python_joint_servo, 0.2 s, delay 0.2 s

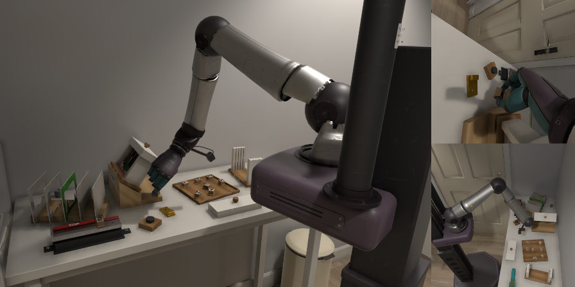R joints -8 66 -19 85 -104 -68 -15, 562 109 80, 43 32 -85, -61 79 -1, 8, tips 15 31 124, 15 62 125, 7 45 63, -10 42 56, -22 42 51. Torso joints 797. Base. Camera -237 653 533, 67 -68 -29, -70 -71 4
arm.servo_j([-0.148, 1.151, -0.328, 1.490, -1.823, -1.194, -0.257])
arm.gripper.move(0.008)
arm.move_thumb(0.015, 0.031, 0.124)
arm.move_index(0.015, 0.062, 0.125)
arm.move_middle(0.007, 0.045, 0.063)
arm.move_ring(-0.010, 0.042, 0.056)
arm.move_little(-0.022, 0.042, 0.051)
torso.move(0.797)
base.move(0.000, 0.000, 0.000)

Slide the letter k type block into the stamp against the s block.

arm.servo_j([-0.338, 1.207, -0.295, 1.282, -2.011, -1.314, -0.204])
arm.gripper.move(0.000)
arm.move_thumb(0.017, 0.047, 0.119)
arm.move_index(0.018, 0.047, 0.120)
arm.move_ring(-0.011, 0.042, 0.056)
arm.move_little(-0.021, 0.042, 0.051)
